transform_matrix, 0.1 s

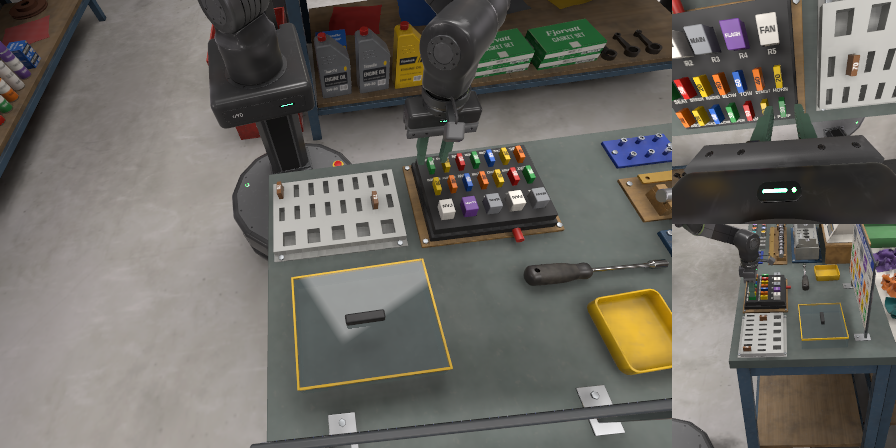R 522 303 79, 0 0 -100, -15 -99 0, 30. Base. Camera 926 81 588, -52 3 -86, 21 97 -9
matrix: 0.988 -0.153 0.004 0.522 -0.153 -0.988 0.001 0.303 0.004 -0.002 -1.000 0.079; gripper: 0.030
base: 0.000 0.000 0.000

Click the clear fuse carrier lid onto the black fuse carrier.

matrix: 0.970 -0.244 0.002 0.539 -0.244 -0.970 -0.001 0.291 0.002 0.000 -1.000 0.093; gripper: 0.031
